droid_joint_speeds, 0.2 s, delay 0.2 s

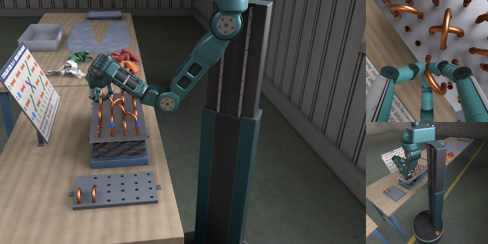R joints 70 27 97 -51 -86 -141, 111 -497 234, -31 -20 -93, 54 76 -35, 7, tips 0 -12 152, 10 6 152, -10 6 152. Torso joints 821. Base. Camera 1291 360 869, -82 -34 -46, -40 92 3

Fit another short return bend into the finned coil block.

[0.35, 0.13, -0.54, 0.15, 0.51, 0.09, 1.00, 0.000, 0.000, 0.000, 0.000, 0.000, 0.000, 0.000, 0.000, 0.000, 0.000, 0.000, 0.000, 0.00]
